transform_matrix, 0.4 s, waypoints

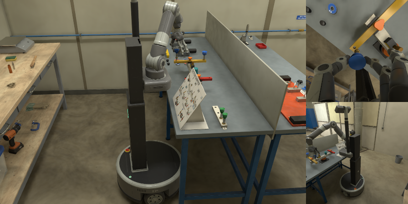R 332 499 233, 1 -4 -100, 58 -81 4, 35, tips 0 -30 175, 30 96 176, 0 28 177, -30 95 176. Base. Camera -217 -1758 1078, 12 85 -51, 99 -15 -1
matrix: 0.812 0.584 0.013 0.332 0.584 -0.811 -0.037 0.499 -0.011 0.037 -0.999 0.233; gripper: 0.035; thumb: 0.000 -0.030 0.175; index: 0.030 0.096 0.176; middle: 0.000 0.028 0.177; ring: -0.030 0.095 0.176
base: 0.000 0.000 0.000

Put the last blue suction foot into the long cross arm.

matrix: 0.811 0.585 0.017 0.332 0.585 -0.810 -0.024 0.508 -0.001 0.029 -1.000 0.224; gripper: 0.020; thumb: 0.000 -0.006 0.167; middle: 0.000 -0.007 0.162
